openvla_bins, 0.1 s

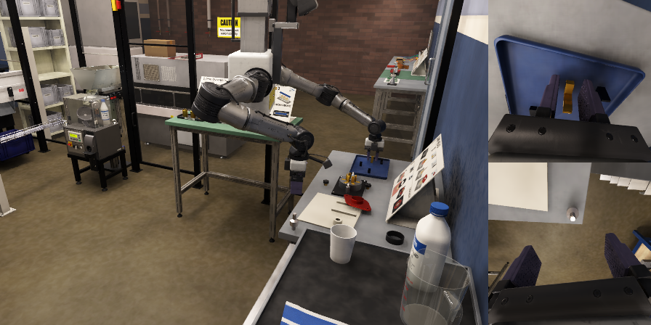R 190 78 1270, -1 92 38, -19 38 -91, 94. L 701 -27 1940, 0 92 38, 94 14 -31, 30. Camera 746, 1 -92 -39

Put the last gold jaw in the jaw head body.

128 128 128 128 128 128 255 128 128 128 128 128 128 0
